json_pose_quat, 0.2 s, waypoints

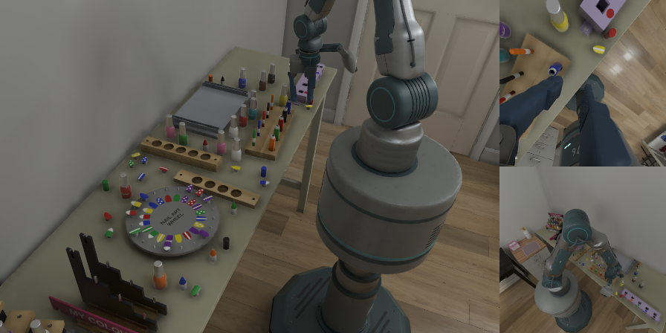R 381 -172 895, -7 -7 -100, -78 -62 10, 34. Base. Camera -248 969 1672, 46 -61 -64, -78 -63 5
{"arm": {"position": [0.381, -0.172, 0.895], "rotation": [0.047, 0.901, -0.431, -0.018], "gripper": 0.034}, "base": [0.000, 0.000, 0.000]}

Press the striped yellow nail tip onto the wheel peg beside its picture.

{"arm": {"position": [0.394, -0.223, 0.870], "rotation": [0.043, 0.912, -0.407, -0.017]}}
